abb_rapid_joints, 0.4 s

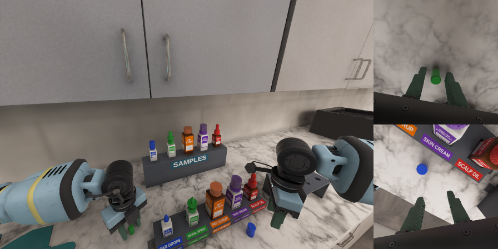R joints 130 54 -101 114 99 -88 -8, 455 -259 91, 0 0 -100, 92 -39 0, 42. L joints 110 43 -89 112 -94 89 -59, 461 180 19, 1 0 -100, 78 -62 1, 35. Torso joints 423. Base. Camera 198 0 473, 94 0 -34, 0 -100 0
T_ROB_R: MoveAbsJ [129.9,54.5,-101.0,114.1,98.6,-87.9,-8.4], vmax, fine, tool0;
T_ROB_R: g_MoveTo 41.8;
T_ROB_L: MoveAbsJ [110.2,42.8,-89.5,111.9,-94.5,88.7,-59.5], vmax, fine, tool0;
T_ROB_L: g_MoveTo 35.5;
Set_torso [423.3];
Set_base [0.0,0.0,0.0];

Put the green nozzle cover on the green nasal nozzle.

T_ROB_L: MoveAbsJ [110.2,42.8,-89.5,111.9,-94.6,88.6,-59.4], vmax, fine, tool0;
T_ROB_L: g_MoveTo 0.4;
Set_base [0.0,-0.2,0.0];
